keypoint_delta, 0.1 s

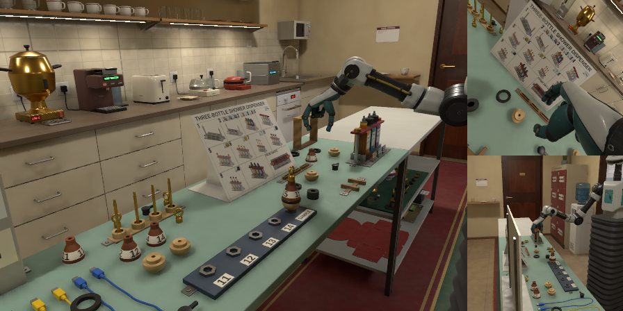R 285 264 1168, 0 100 0, -90 0 43, 51, tips 15 14 124, 23 80 125, 6 80 126, -10 40 66, -22 40 59. Base. Camera 459, -1 29 96, 100 3 0

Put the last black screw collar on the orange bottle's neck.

R499501498497500502505500498t500500500i500500500m500500500r500500500l500500500 B500500500
